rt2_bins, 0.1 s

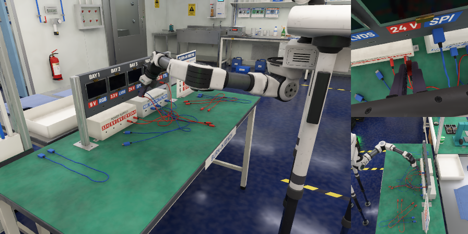R 909 25 174, 51 -2 -86, -2 -100 1, 11. Base. Camera 165 1074 587, 42 -82 -39, -89 -46 -1

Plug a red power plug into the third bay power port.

0 134 127 128 128 128 126 255 128 128 128
